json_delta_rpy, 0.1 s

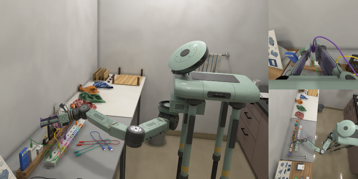R 946 217 1044, 92 30 -25, 24 -94 -24, 12. Base. Camera 281 1556 1734, 10 -94 -31, -99 -12 4

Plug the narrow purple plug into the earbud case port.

{"arm": {"position": {"x": 4.5, "y": 3.0, "z": -20.5}, "rotation": {"roll": -2.9, "pitch": -1.5, "yaw": -1.8}, "grip": 0.00}}
